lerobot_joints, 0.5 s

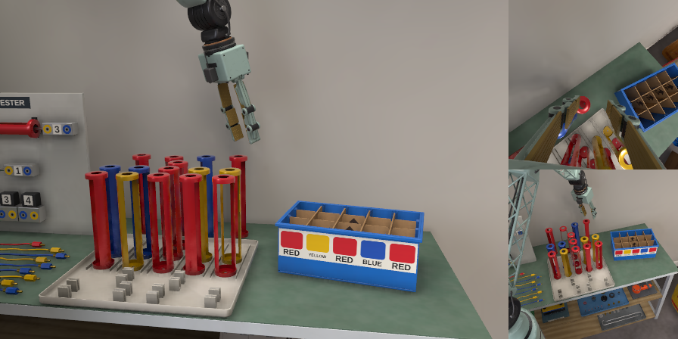R joints -20 41 92 -8 30 14, 915 291 1117, 29 3 -96, 20 -98 3, 69. Torso joints 239. Base. Camera 374 -948 1311, 41 89 -22, 91 -42 -1
{"j1.pos": -19.6, "j2.pos": 40.9, "j3.pos": 92.2, "j4.pos": -7.7, "j5.pos": 30.3, "j6.pos": 14.0, "grip.pos": 39, "t1.pos": 239.5, "forward.pos": 0.0, "left.pos": 0.0, "turn_left.pos": 0.0}

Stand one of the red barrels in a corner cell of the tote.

{"j1.pos": -22.0, "j2.pos": 41.2, "j3.pos": 95.9, "j4.pos": -13.2, "j5.pos": 23.5, "j6.pos": 25.7, "grip.pos": 39, "t1.pos": 239.4, "forward.pos": 0.0, "left.pos": 0.1, "turn_left.pos": 0.0}
